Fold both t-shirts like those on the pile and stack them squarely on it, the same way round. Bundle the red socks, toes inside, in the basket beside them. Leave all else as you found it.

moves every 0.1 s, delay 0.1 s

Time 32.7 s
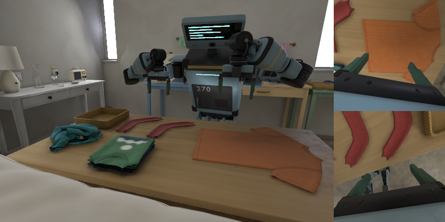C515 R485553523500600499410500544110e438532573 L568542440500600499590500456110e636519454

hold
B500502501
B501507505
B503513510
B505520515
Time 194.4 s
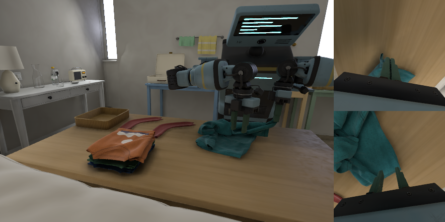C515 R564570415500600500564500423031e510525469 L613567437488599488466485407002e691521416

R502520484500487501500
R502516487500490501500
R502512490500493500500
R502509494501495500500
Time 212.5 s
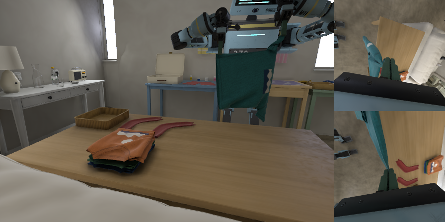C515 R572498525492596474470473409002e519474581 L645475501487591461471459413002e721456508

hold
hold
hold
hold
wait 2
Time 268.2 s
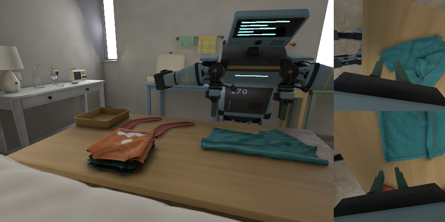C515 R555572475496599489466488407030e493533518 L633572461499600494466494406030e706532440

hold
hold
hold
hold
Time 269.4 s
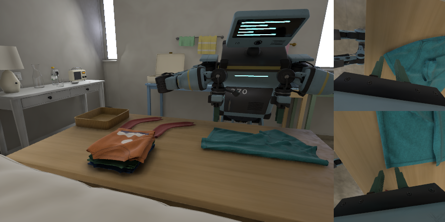C515 R559579472499600497462496408030e496538513 L633579465499600497466497406030e704537440

R504517499501501500500 L500517506
R503516499 L500515504
R502514499499500500500 L500513502
R501510500 L500511501
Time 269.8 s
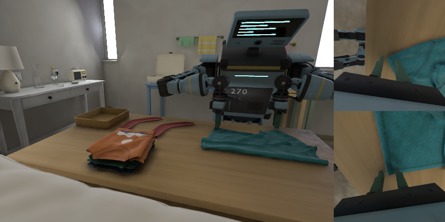C515 R561586471499600498460498408030e498541513 L632586467499600498465497406030e704541441

R500507500 L500507501
L500503500
L500501500
hold
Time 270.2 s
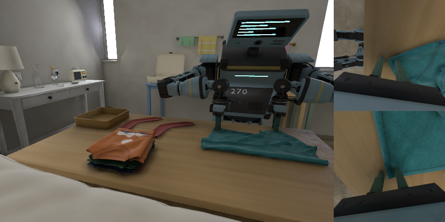C515 R561589471499600497461497408030e498542513 L632589467499600498465497406030e704542441

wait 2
R500501500 L500501500
R500502500 L500502500
R500503500 L500502500
L500502500
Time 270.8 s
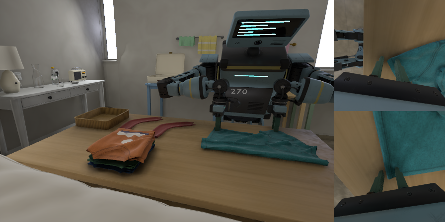C515 R561589471499600497461497408030e498543513 L632589467499600498465497406030e704543441

R500502500 L500502500
R500502500 L500502500
R500502500 L500502500
R500503500500500500497 L500502499500500500497
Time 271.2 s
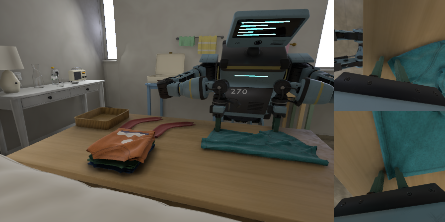C515 R561590471499600497461497408030e498543514 L632590467499600497465497406030e704543441

R499502499 L499502498
R499502498501500500495 L499501498500500500495
R499502498 L499501497
R499502498500500500492 L499502497501500500496
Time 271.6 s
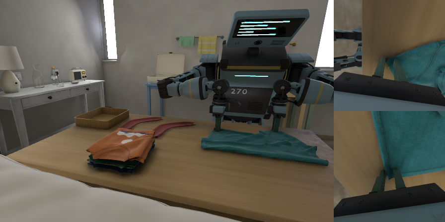C515 R560590470499600497461497408023e498543513 L632590467499600497465497406022e704543441

R499502497 L499502497
R499502498501500499497 L499502498500500499493
R499502497 L499502497
R499502498500500500496 L499501498500500500497
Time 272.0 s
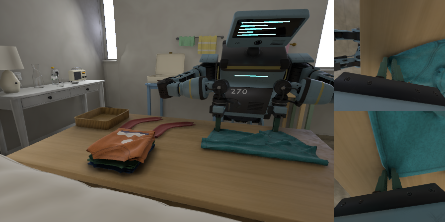C515 R560590469499600497461497408012e498543513 L632590466499600497465497406012e704543441

R499502498 L499502498
R499502498501500500497 L499502498501500500497
R499502497 L499502497
R499502497500500500500 L499502497
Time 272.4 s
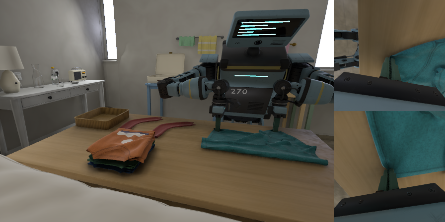C515 R560590468499600498461498408003e498543513 L631590465499600498465498406003e704543441

R498502497 L499501497
hold
L499502498
hold
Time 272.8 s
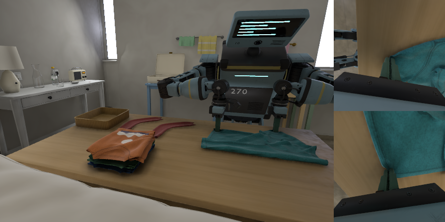C515 R559590468499600497461497408003e498543513 L631590464499600498465498406003e704543441

hold
L500502500
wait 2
R499501500 L500501500
R498499501501500500500 L501499500
R498497501501499500500 L501497500
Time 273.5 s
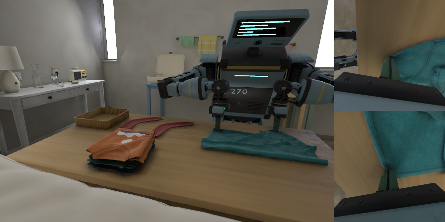C515 R559590468499600498461498408003e498543513 L631590464499600498465498406003e704542441

R498496501501499500500 L501495500501500500500
R497495502502499500500 L502494500
R497495503 L502495500501499499500
R497497503501499500500 L502497500
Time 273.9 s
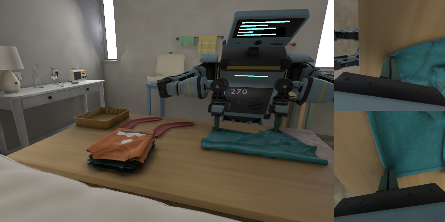C515 R558588469500600500462500408003e497541513 L632588464500600499466499406003e705541441

R496498503 L502498500
R495498503500499500500 L502498500
R495498504500498500500 L502498501
R496499504
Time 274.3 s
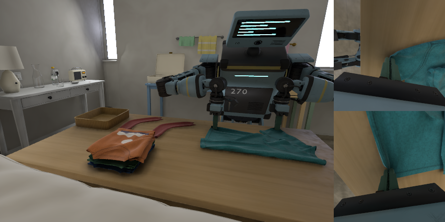C515 R556587470500600500463500407003e496541515 L633587464500600499466499406003e705541441

R496500503500499500500 L502499500
R496500503 L502499500
R495500504500499500500 L501499501
R495500504 L501499501
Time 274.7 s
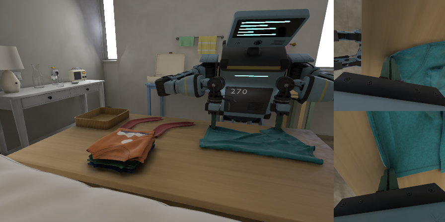C515 R555587471500600500465500406003e495541517 L634586464500600499466499406003e706541441

R495499503500499500500
R496499503 L502500500
R496500503501499500500 L502500501
R495500503
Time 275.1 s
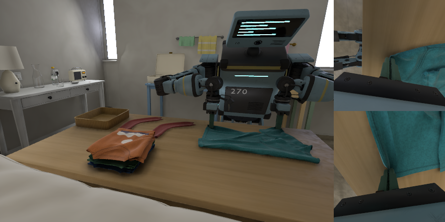C515 R552587473500600500466500406003e493540520 L634586465500600499466499406003e706540441

R495500503500499500500 L501500500
L501500500
hold
hold
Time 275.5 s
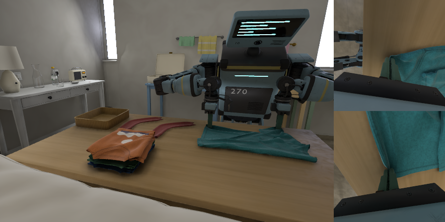C515 R551587474500600500467500406003e492540521 L634586465500600499466499406003e707540441

L497501502
L493503505501501500500
L492503506
L492503505
L492503505
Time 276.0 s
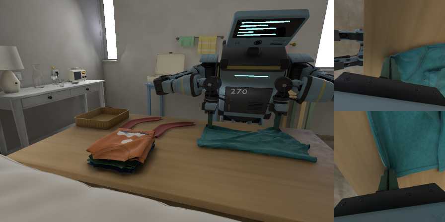C515 R551587474500600500467500406003e492540521 L632587467500600500465500406003e703542441

L492503505
L495501503
hold
L500500500
